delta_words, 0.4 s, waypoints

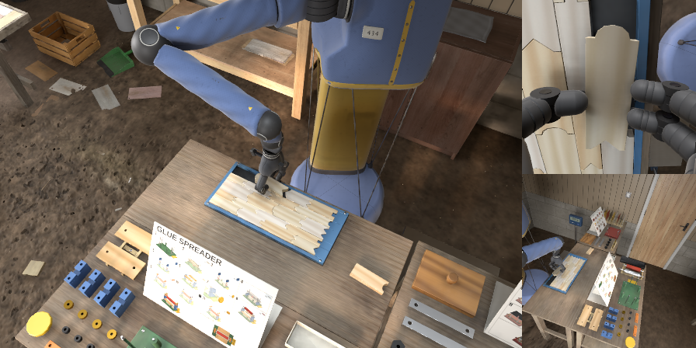R 25 1274 872, -1 100 0, 59 0 81, 38, tips 0 -31 159, 15 29 160, -15 29 160. Base. Camera 1326, -1 81 58, 100 1 0

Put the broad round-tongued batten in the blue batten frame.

R right 3 down 2 away 10 ccw 6 close 15t500506497i500495498m500496498 B500500500
